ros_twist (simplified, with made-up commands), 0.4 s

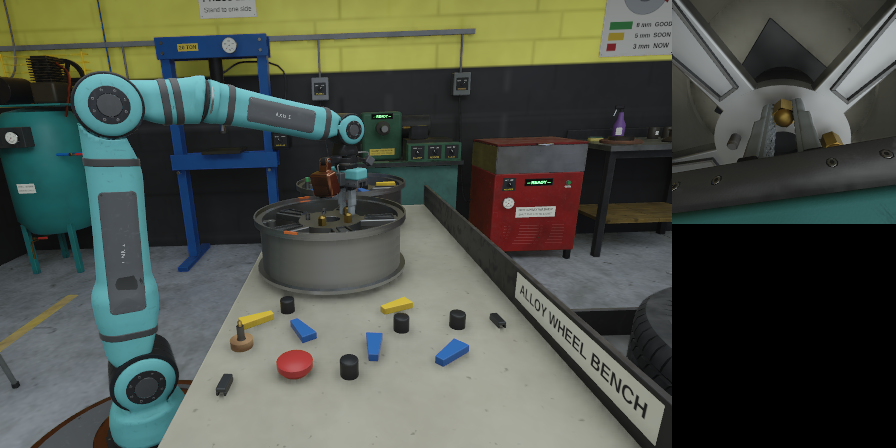R 565 -278 155, 0 0 -100, -16 -99 0, 20. Base. Camera -382 -809 435, 82 49 -28, 51 -86 -3

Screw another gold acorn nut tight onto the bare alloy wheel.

twist: {linear: {x: 0.000, y: 0.000, z: 0.001}, angular: {x: 0.00, y: 0.00, z: -0.09}}
gripper: {position: 0.031}
cmd_vel: {linear: {x: 0.000, y: 0.000}, angular: {z: 0.000}}
